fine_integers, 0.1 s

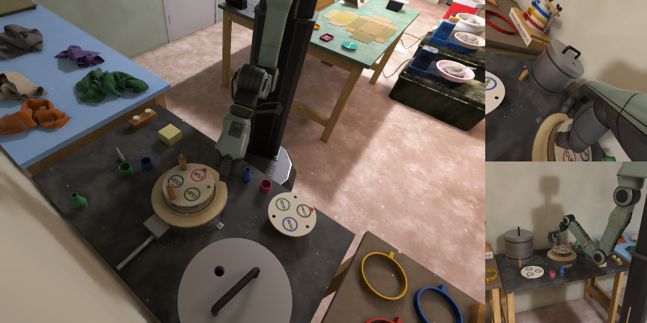R 617 25 219, 8 -14 -99, 99 10 7, 42, tips 19 26 149, 30 86 150, 8 87 150, -13 48 80. Base. Camera 1050 161 816, -61 -14 -78, -32 95 8
61668,2492,21875,20090,22079,-721,4165,1943,2582,14881,3048,8625,15025,846,8689,14997,-1340,4846,7958,0,0,0

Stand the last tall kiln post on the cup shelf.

60871,6877,20476,18208,23288,-812,4175,1959,2590,14882,3046,8553,15054,843,8693,14993,-1341,4793,7945,-16,0,5
